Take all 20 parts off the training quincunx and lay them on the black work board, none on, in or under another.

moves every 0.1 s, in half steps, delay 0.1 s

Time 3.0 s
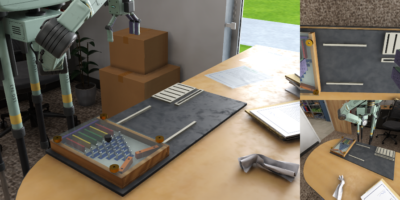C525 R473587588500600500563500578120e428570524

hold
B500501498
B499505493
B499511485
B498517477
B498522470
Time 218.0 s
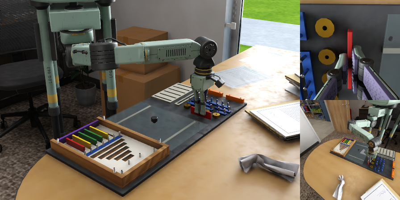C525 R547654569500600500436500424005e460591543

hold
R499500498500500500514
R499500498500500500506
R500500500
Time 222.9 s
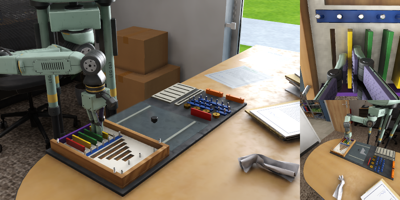C525 R453653531500600500436500424005e366600554

R500470500
R500458500
R500448500
R500448500
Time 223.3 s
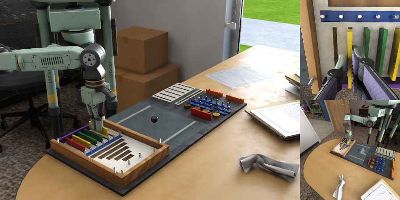C525 R453647531500600500436500424005e366597555

R500468500
R500488500
hold
hold
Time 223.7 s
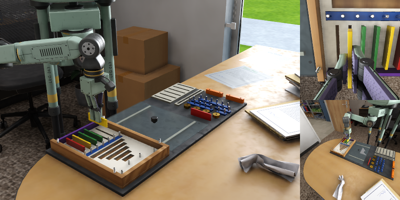C525 R453639531500600500436500424005e367593555

R522494517
R548488535
R575490554500500500500e553484464
R592496567
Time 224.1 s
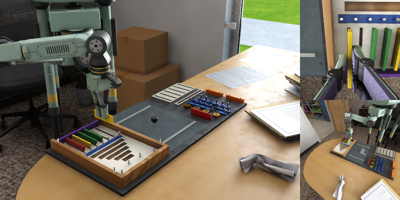C525 R459638536500600500435499424005e370591553

R604500576
R606500575
R609500580
R607498577
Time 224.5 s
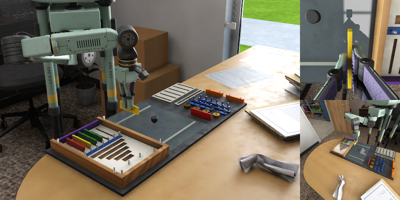C525 R482638552499600500435499424005e390585544

R609498580
R608500579e630502478
R606502575e632522481
R608504579e636512495
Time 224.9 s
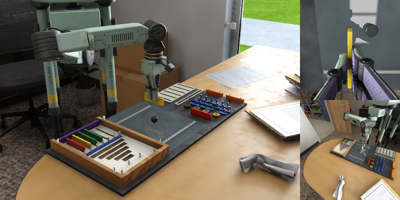C525 R505638570499600500435500424005e417580539

R600518574e623502509
R590538564
R558560540
R526574517
